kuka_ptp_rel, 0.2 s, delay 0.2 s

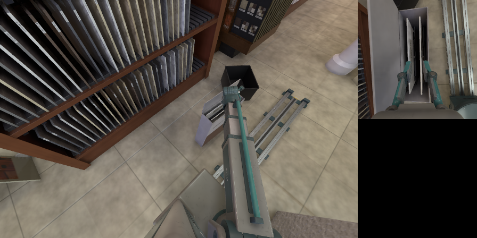R joints -39 81 83 69 -15 -58 50, 620 394 638, 44 7 -90, -8 -99 -12, 26. Torso joints 449. Base. Camera 0 218 1421, 33 35 -88, 73 -68 0

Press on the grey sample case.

PTP_REL {A1 -0.25, A2 -0.84, A3 1.3, A4 1.4, A5 -1.30, A6 0.37, A7 0.52}
GRIP(23.4)
